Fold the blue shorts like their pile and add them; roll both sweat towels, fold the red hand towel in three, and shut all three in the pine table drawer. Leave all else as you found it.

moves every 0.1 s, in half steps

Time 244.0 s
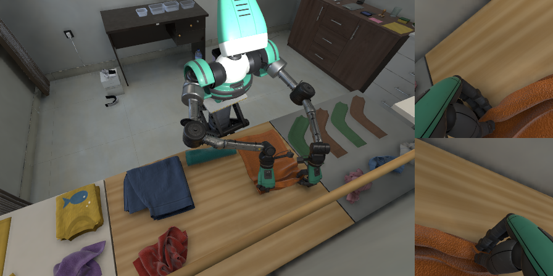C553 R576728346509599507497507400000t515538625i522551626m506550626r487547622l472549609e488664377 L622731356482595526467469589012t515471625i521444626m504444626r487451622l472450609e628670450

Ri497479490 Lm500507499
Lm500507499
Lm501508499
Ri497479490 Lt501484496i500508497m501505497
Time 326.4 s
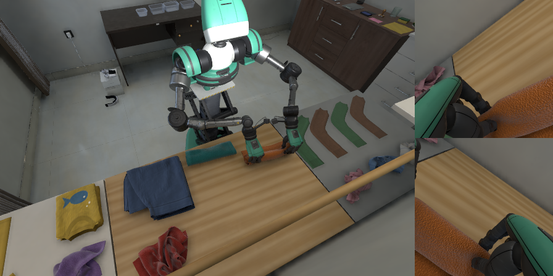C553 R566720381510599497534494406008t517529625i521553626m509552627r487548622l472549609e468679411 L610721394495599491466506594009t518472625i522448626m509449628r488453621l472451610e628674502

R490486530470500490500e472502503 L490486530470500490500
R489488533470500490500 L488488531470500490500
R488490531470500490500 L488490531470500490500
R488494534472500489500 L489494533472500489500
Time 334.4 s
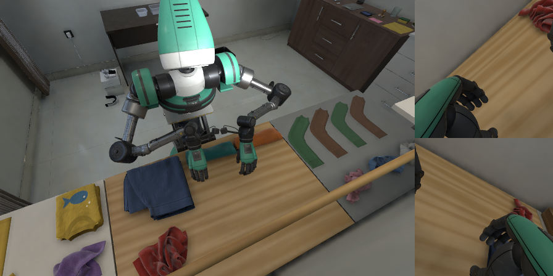C553 R497703352509600499517497402044t515517624i521576626m504577625r488577621l472579609e410685369 L541704360493600496483503598045t515483624i521424625m504423625r488423622l473421609e599671450

hold
hold
hold
hold
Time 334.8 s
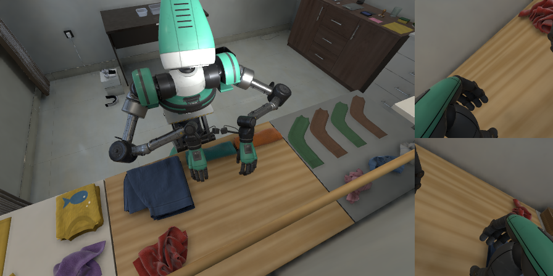C553 R498703353509600498517497402044t515517624i521576626m504577625r488577621l472579609e409685368 L541704360492600495483503598045t515483624i521424625m504423625r488423622l473421609e598671449

hold
hold
hold
hold
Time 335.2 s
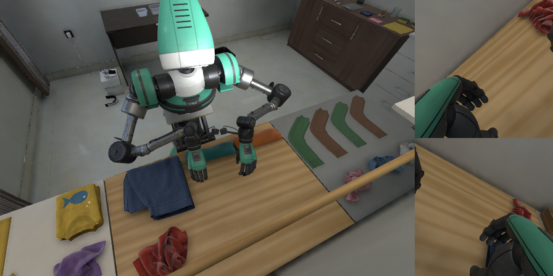C553 R497703352509600498517497401044t515517624i521576626m504577625r488577621l472579609e409685368 L541704360492600495483503598045t515483624i521424625m504423625r488423622l473421609e598671449

hold
hold
R486496488497498500500t500501500i500499500m500499500r500499500l500499500 L494496495497500500500t500502500i500498500m500498500r500498500l500498500
R468490474493496500500t500504500i500497500 L488492491496500498500t500507500i500492500m500492500r500492500l500493500
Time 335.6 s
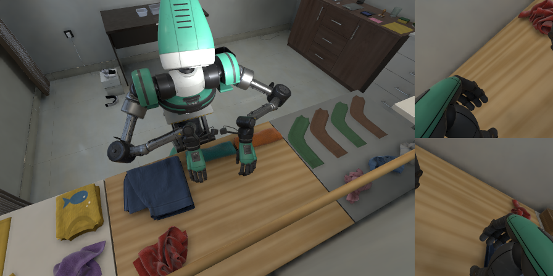C553 R496703350509600497518495402043t515517624i521576626m504576625r488577621l472579609e407685369 L540704359492600494483504598046t515484624i521423625m504422625r488422622l473420609e597671449

R450488460489494498500t500501500i500499500 L481488484492500496500t500512500i500487500m500487500r500487500l500491500
R438486449486492498500 L476484481491502494500l500493500
R432488441486492498500 L472484479489502496500m500494500
R432490441486492498500 L471484477489500496500l500498500
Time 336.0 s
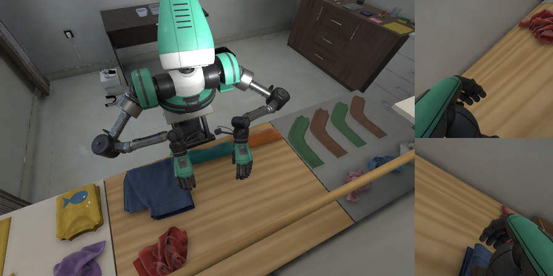C553 R482700339511599488523486404042t515518624i521575626m504576625r488576621l472578609e391680373 L535701355495599488484512598069t515495624i521411625m504411625r488410622l473411609e595673443

R432492441483492497500 L471486477490500497500l500497499
R433494443483492497500e420450544 L471488477490502497500
R435496441484492499500e426446545 L469490478489502496500
R436498440484492499500 L469492478489500496500
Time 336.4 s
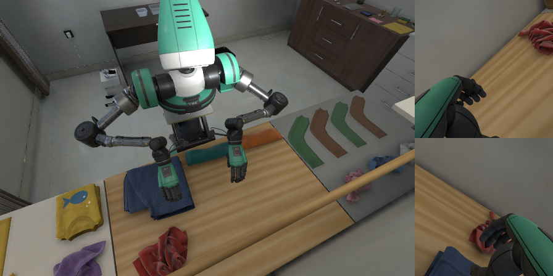C553 R468699326513597477529474408042t515518624i521575626m504576625r488576621l472578609e374670382 L529698349498598480485519597070t515495624i521411625m504411625r488410622l473410609e592675437

R436500440485492496500 L469492478489500496500
R435502441485492496500 L469496478489502496500
R436502440485492496500 L467498479488508497500
R436504440485492496500 L467500479486512498500
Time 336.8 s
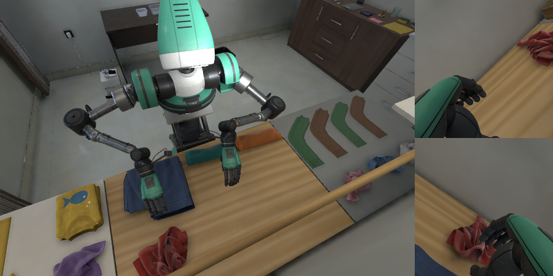C553 R455699313516593468534464413042t515518624i521575626m504576625r488576621l472578609e365660391 L522697344500596472489528595070t515495624i521411625m504411625r488410622l473410609e588677431

R438508439486492495500 L467500479486514498500
R438514439486492495500 L467500479484516499500e492504493
R438522439486492495500 L465500479484516499500e492502493
R438524439486492495500 L465500479484516499500
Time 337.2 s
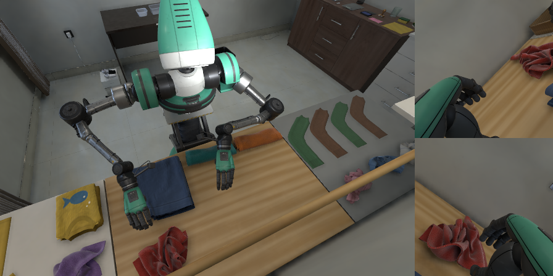C553 R441702300521589460538454419042t515518624i521575626m504576625r488576621l472578609e361654396 L515697339497593462500538593070t515495624i521411625m504411625r488410622l473410609e586678429

R441528439486492495500 L463500480484516499500
R441532439486492495500 L465502479487516499500
R447532445486492495500 L466502480487516499500
R454526452489494496500 L471500484487514499500
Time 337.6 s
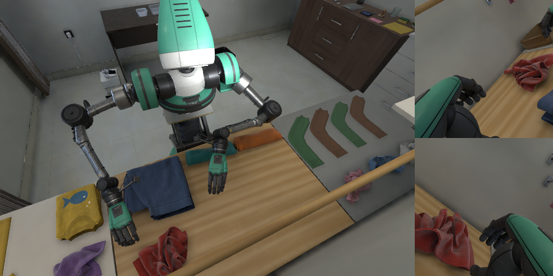C553 R429709287527584453541446426042t515518624i521575626m504576625r488576621l472578609e362657395 L507698335493588454511547588070t515495624i521411625m504411625r488410622l473410609e583680427

R466520463490496497500 L479500488490510500500
R477512472493496498500 L484500492494506499500
R488508487
L497498500
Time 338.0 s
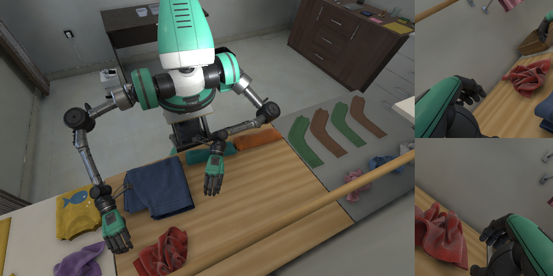C553 R425712283529582451542443429042t515518624i521575626m504576625r488576621l472578609e363660394 L504698333492587451515550586070t515495624i521411625m504411625r488410622l473410609e581681426

R500500500
hold
hold
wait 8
R500498500
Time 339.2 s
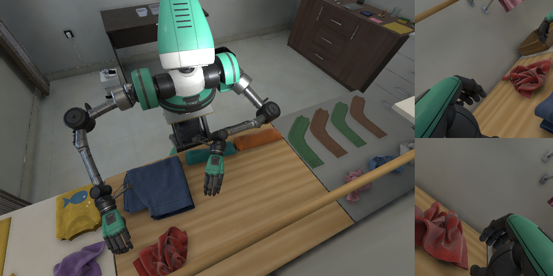C553 R425711283529582451541443429042t515518624i521575626m504576625r488576621l472578609e363660394 L504698333492587451515550586070t515495624i521411625m504411625r488410622l473410609e581681426

hold
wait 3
Re500508503
Re500508503
Re500508503
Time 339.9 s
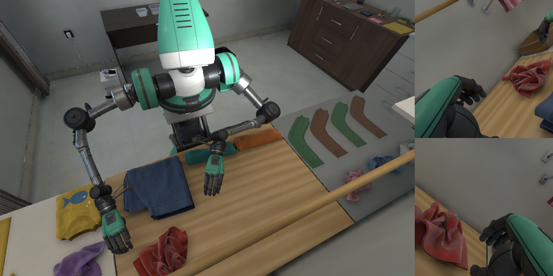C553 R425711282529582451541443429042t515518624i521575626m504576625r488576621l472578609e363660394 L504698333492587451515550586070t515495624i521411625m504411625r488410622l473410609e581681426

Re499526508
R500498500500502500500e499534513
Re501546514
R496504498502500503500t500499500i500501500m500501500r500501500l500501500e504546512
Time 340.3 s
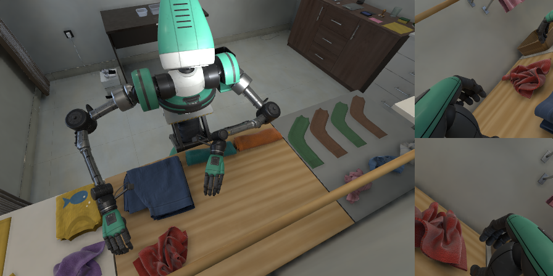C553 R425712282528582450540443429042t515518624i521575626m504576625r488576621l472578609e364663394 L504698333492587451515550586070t515495624i521411625m504411625r488410622l473410609e581681426

R496502488506496505500e509530498
R498502477510492507500e517522483
R504506465516490511500e531530465
R505510459519488516500
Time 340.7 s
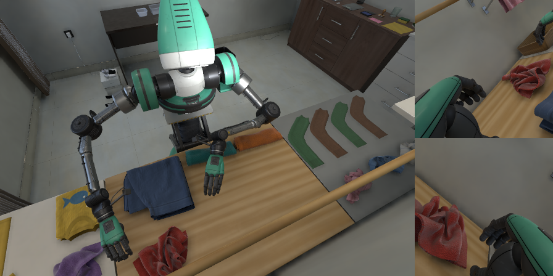C553 R425713277526588460548453426044t515517624i521576626m504577625r488577621l472579609e367670391 L504698333492587451515550586070t515495624i521411625m504411625r488410622l473410609e581682426

R508512460522488516500 L502498499
R508516464522490516500
R508518467520490517500
R507520470519490516500
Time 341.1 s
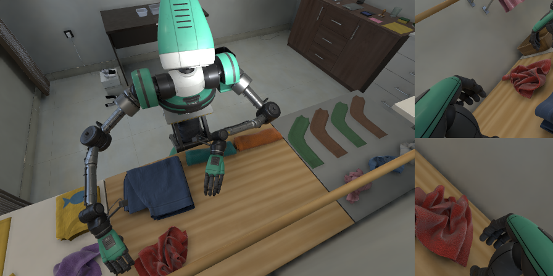C553 R427717270518596477559471425044t515517624i521576626m504577625r488577621l472579609e379676380 L504697333492587451515550586070t515495624i521411625m504411625r488410622l473410609e581681426

R510522473518492514500
R511524474518494514500
R512528476516494515500
R513530481513494515500
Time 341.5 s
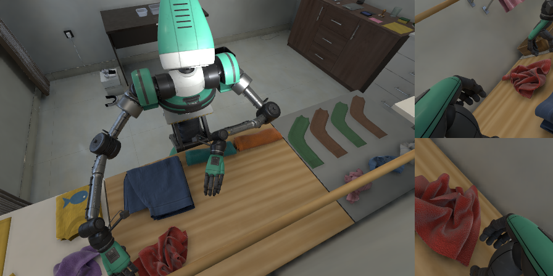C553 R429723265509599490565487425044t515517624i521576626m504577625r488577621l472579609e392675370 L504697333492587451515550586070t515495624i521411625m504411625r488410622l473410609e581681426

R514528485511494512500
R512524489509494508500
R510518493506496508500
R505512496505498506500
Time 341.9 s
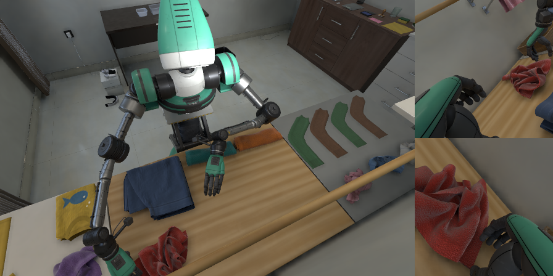C553 R431728264503600497569496427044t515517624i521576626m504577625r488577621l472579609e404673364 L504697333492587451515550586070t515495624i521411625m504411625r488410622l473410609e581681426

R503504498
hold
hold
hold
R498504504
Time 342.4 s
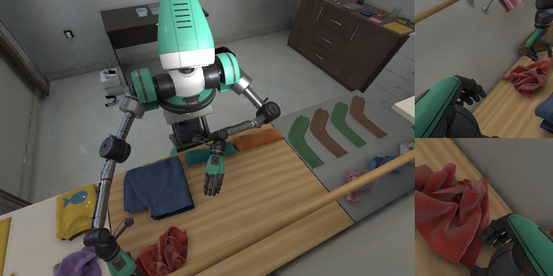C553 R431728264502600498569497427044t515517624i521576626m504577625r488577621l472579609e406672363 L504697333492587451515550586070t515495624i521411625m504411625r488410622l473410609e581681426

R500510507
R502512509
R502510509
R499506506
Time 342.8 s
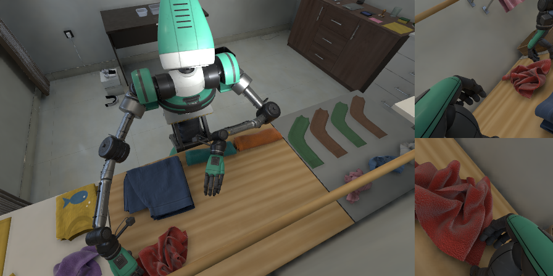C553 R431730265502600498569497427044t515517624i521576626m504577625r488577621l472579609e404674364 L504697333492587451515550586070t515495624i521411625m504411625r488410622l473410609e581681426

hold
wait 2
R500502500
R500504500
hold
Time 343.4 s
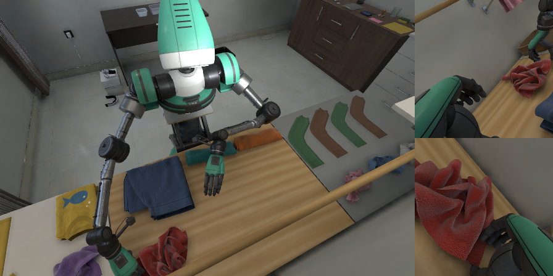C553 R431731265502600497569496427044t515517624i521576626m504577625r488577621l472579609e404674365 L504697333492587451515550586070t515495624i521411625m504411625r488410622l473410609e581681426

R501504502
Ri501500499
R500506500
hold
Rm500500501
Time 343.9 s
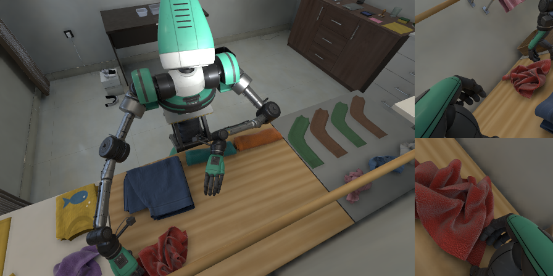C553 R431731265502600497568496427044t515517624i521576625m504576625r488577621l472579609e404674364 L504697333492587451515550586070t515495624i521411625m504411625r488410622l473410609e581681426

Ri500501501
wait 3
Rt500505500i500495500m500494500r500496500l500496500
hold
Rt500505500i500495500r500496500l500496500
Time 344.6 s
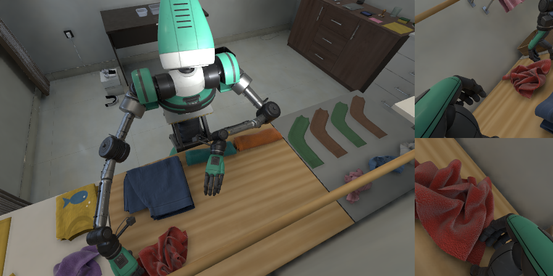C553 R432731265503600497569496427038t515520624i521573625m504573626r488574621l472576609e404674364 L505697333492587451515550586070t515495624i521411625m504411625r488410622l473410609e581681426

Rt500505500i500495500m500494500r500496500l500495500
Ri500495500m500495500r500496500
Rt500505500i500495500m500495500r500496500l500495500
Rt500505500i500495500m500494500r500496500l500495500
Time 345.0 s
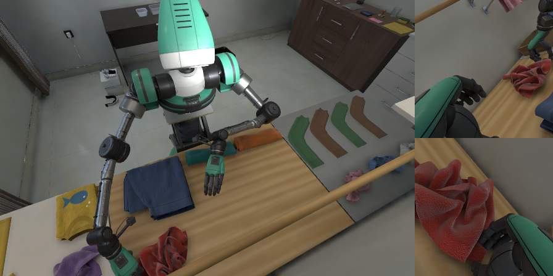C553 R432731265503600497569496427029t515524625i521569626m504567625r488570621l472571609e404674364 L505697333492587451515550586070t515495624i521411625m504411625r488410622l473410609e581681426

Rt500505500i500494500r500496500l500495500
R497508502t500505500i500494500m500494500r500496500l501494500
Rt500505500i500494500m500494500r500496500l501494500
Rt500505500i500494500m500494500r500496500l500494500
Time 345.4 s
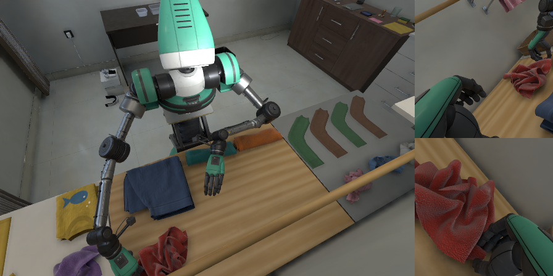C553 R432731265503600497569496427017t515530625i521563626m504561626r488565621l473564609e404674365 L505697333492587451515550586070t515495624i521411625m504411625r488410622l473410609e581681426

Rt500505500i500494500m500494500r500496500l500494500
Rt500505500i500493500m500494500r500496500l500494500
R497508502t500506499i500493499m500494499r500496500l500494500
Rt500507499i500492499m500496499r500496500l500494500
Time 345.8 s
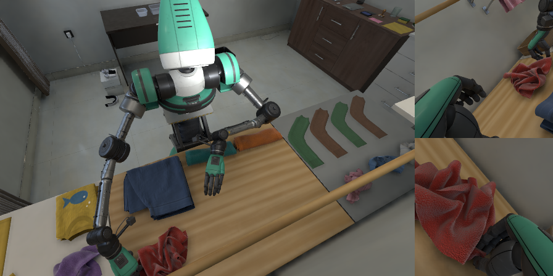C553 R432731265503600497569496427008t516533625i521557626m504556626r488560621l472557610e404674365 L505697333492587451515550586070t515495624i521411625m504411625r488410622l473410609e581681426

R497508502t499504499i500492499m500499499r500496500l500494500
Rt499502499r500496500l500494500
Rt500515496i499492497m500494498r500492500
Rt502528489i499486493m500491496r500491500
